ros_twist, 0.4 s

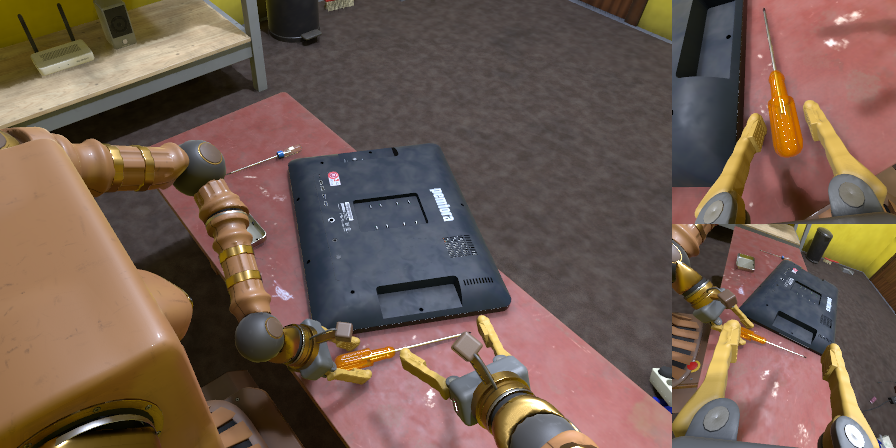R 434 -180 220, 26 84 -47, 96 -25 9, 100. L 390 -41 19, 67 -25 -70, -34 -94 0, 48. Camera 111 -383 846, 39 55 -74, 81 -59 -1

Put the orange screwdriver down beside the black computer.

right_twist: {linear: {x: 0.000, y: 0.000, z: 0.000}, angular: {x: 0.00, y: 0.00, z: 0.00}}
right_gripper: {position: 0.100}
left_twist: {linear: {x: -0.024, y: 0.007, z: 0.098}, angular: {x: 0.00, y: 0.00, z: 0.00}}
left_gripper: {position: 0.048}
